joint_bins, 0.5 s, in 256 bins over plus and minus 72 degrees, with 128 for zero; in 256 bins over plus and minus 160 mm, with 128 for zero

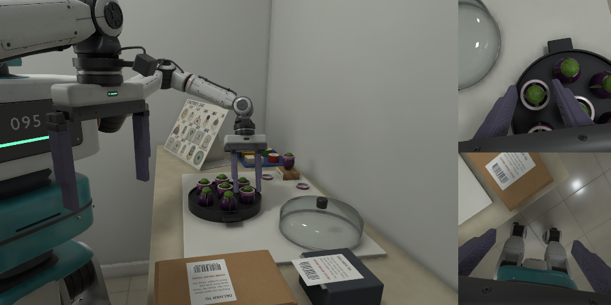R joints 109 5 -74 101 -67 102 -79, 302 41 257, 0 0 -100, 0 -100 0, 128. L joints 50 115 -70 103 128 -61 108, 309 520 86, 27 -33 -91, -77 -64 0, 59. Torso joints 372. Base. Camera 707 -259 455, -49 82 -28, 85 52 2

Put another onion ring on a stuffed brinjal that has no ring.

128 128 128 128 128 128 128 255 128 129 132 128 129 124 129 118 128 128 128 128
